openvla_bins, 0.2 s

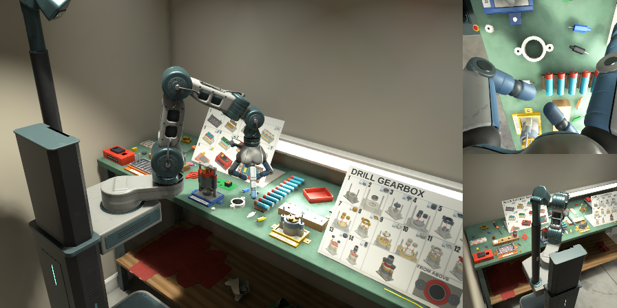R 72 109 1413, -1 91 41, 100 -1 5, 22, tips 0 -20 127, 124 0 138, 0 20 127, -124 0 138. Base. Camera 791, 1 -91 -41

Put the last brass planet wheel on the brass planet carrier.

128 128 128 128 128 128 34 128 128 128 128 128 128 128 128 128 128 128 128 125 128 128
